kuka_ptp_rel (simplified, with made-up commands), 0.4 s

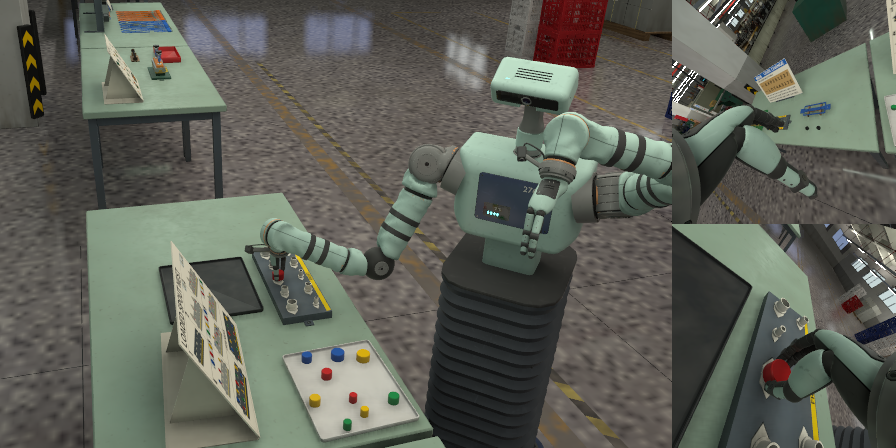R joints 25 12 61 94 12 -153 146, 228 -596 44, 0 0 -100, -93 -38 0, 27, tips 14 19 104, 18 59 105, 4 59 105. L joints 119 59 -77 91 121 -103 92, 523 120 484, 0 0 -100, -100 0 0, 81, tips 13 10 103, 18 -89 104, 3 -90 105. Torso joints 298. Base. Camera 1697 282 1056, -81 -39 -44, -45 89 4

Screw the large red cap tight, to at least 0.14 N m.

R: PTP_REL {A1 0.75, A2 -0.41, A3 0.91, A4 -0.18, A5 -2.80, A6 2.08, A7 -2.24}
R: GRIP(24.5)
R: SET_thumb({thumb_x -1.3, thumb_y -15.8, thumb_z 3.7})
R: SET_index({index_x 0.7, index_y 10.0, index_z 2.3})
R: SET_middle({middle_x -0.1, middle_y 5.4, middle_z 0.7})
L: PTP_REL {A1 -0.12, A2 -0.10, A3 -0.01, A4 -0.12, A5 -0.10, A6 0.08, A7 -0.08}
